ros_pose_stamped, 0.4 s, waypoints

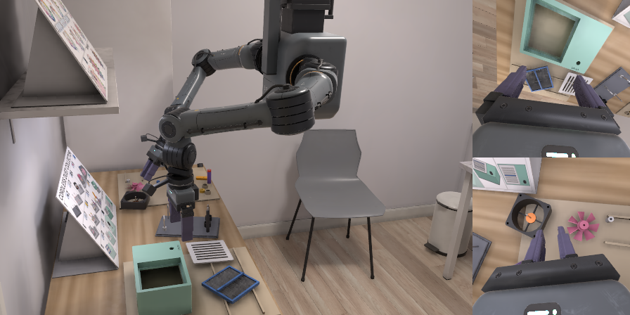R 514 -283 910, 55 18 -82, 31 -95 -1, 28. L 455 370 1038, 0 0 -100, 17 -98 0, 94. Base. Camera 582 1425 1653, -24 -90 -36, -97 24 2
right_pose: {position: {x: 0.5136, y: -0.2826, z: 0.9099}, orientation: {x: -0.942, y: -0.149, z: -0.298, w: 0.050}}
right_gripper: {position: 0.0277}
left_pose: {position: {x: 0.4551, y: 0.3696, z: 1.0385}, orientation: {x: 0.996, y: 0.087, z: 0.002, w: 0.000}}
left_gripper: {position: 0.0940}
base: {forward: 0.0000, left: 0.0000, turn_left: 0.000}

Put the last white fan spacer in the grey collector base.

right_pose: {position: {x: 0.5863, y: -0.4167, z: 0.8800}, orientation: {x: -0.953, y: -0.013, z: -0.302, w: 0.006}}
left_pose: {position: {x: 0.4552, y: 0.3696, z: 1.0384}, orientation: {x: 0.996, y: 0.087, z: 0.002, w: 0.000}}
base: {forward: -0.0001, left: 0.0001, turn_left: 0.000}
